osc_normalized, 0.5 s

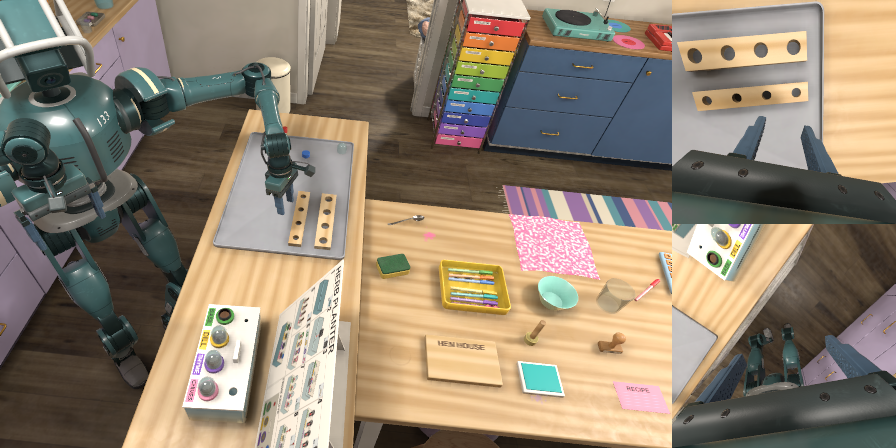R 383 -165 378, 0 0 -100, 0 -100 0, 110. L 448 362 125, 11 3 -99, 32 -95 1, 50. Base. Camera 1154 -319 1084, -41 55 -72, 75 66 7

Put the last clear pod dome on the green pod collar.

[0.000, 0.000, 0.000, 0.000, 0.000, 0.000, -1.00, -0.234, 0.713, -0.084, 0.027, -0.076, 0.458, 0.09, 0.000, 0.000, 0.000]
